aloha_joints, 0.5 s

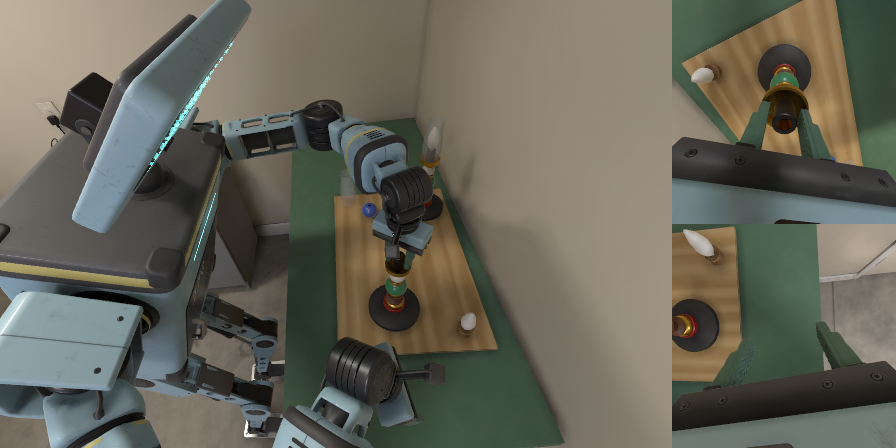R joints 85 57 -63 121 -119 85 50, 502 -251 954, 40 8 -91, 16 -99 -1, 76. L joints 115 11 -88 78 -88 93 -58, 528 10 1002, 0 0 -100, -80 59 0, 35. Torso joints 440. Base. Camera 419 -413 1598, -3 68 -74, 100 -4 -8
[2.012, 0.184, -1.530, 1.370, -1.539, 1.624, -1.020, 0.32, 1.483, 0.986, -1.093, 2.115, -2.078, 1.478, 0.870, 0.69, 0.440, 0.000, 0.000, 0.000]

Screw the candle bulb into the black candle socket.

[2.026, 0.187, -1.552, 1.372, -1.520, 1.604, 0.066, 0.32, 1.483, 0.986, -1.093, 2.114, -2.078, 1.478, 0.870, 0.69, 0.440, 0.000, 0.000, 0.000]
